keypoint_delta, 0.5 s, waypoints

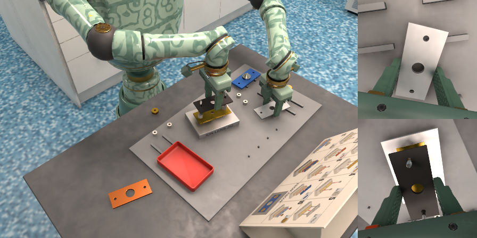R 91 677 686, 1 100 0, -41 0 91, 50. L 300 766 735, 6 100 3, 41 0 -91, 50. Base. Camera 1668, -2 74 67, 100 2 0

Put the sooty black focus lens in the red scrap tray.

R490444480490499502510499496 L500499500497499507502499495 B500500500
